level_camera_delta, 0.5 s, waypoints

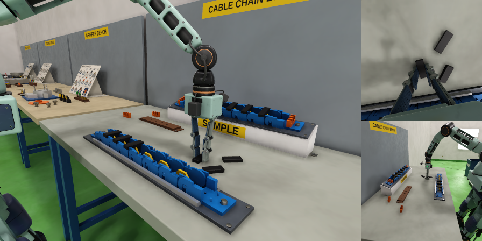R 68 261 579, 1 100 0, 76 0 -65, 22. Base. Camera 282, 1 26 97, 100 -2 0

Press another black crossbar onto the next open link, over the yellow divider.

R498482500500500500478 B500500500
